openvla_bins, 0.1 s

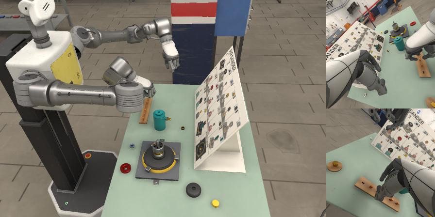R -90 -58 1352, 4 75 66, 99 4 -10, 6, tips 17 35 122, 18 67 123, 7 47 80, -11 43 71. L 35 -207 1347, 5 75 66, -42 -59 69, 14, tips 16 -29 122, 18 -72 124, 7 -47 80, -11 -43 72. Base. Camera 910, -4 -75 -66

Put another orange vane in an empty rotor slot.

128 130 131 129 128 128 14 128 128 128 128 128 128 128 128 128 128 128 128 128 128 128 128 128 128 34 128 128 128 128 128 128 128 128 128 128 128 128 128 128 128
